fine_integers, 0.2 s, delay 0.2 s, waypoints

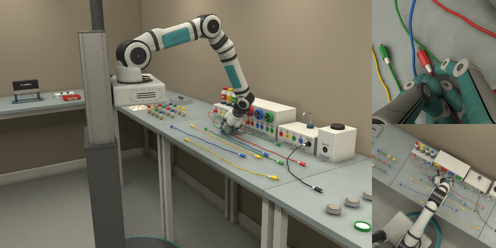R 564 263 12, -14 63 -77, 17 -75 -64, 20, tips 0 31 90, 15 -5 146, -3 -9 127, 8 -12 110, -15 -5 147. Base. Camera -125 -1477 578, 25 93 -27, 96 -27 -3
56399,26320,1151,-24306,-2717,1029,2045,0,3055,9001,1538,-501,14636,-330,-930,12736,751,-1212,10959,-1501,-533,14697,0,0,0

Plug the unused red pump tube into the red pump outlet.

56095,27314,1311,-24344,-2819,1103,2440,0,2834,9977,1138,-399,14636,-918,-1246,12044,1052,-1412,10245,-1205,-424,14699,66,27,-3
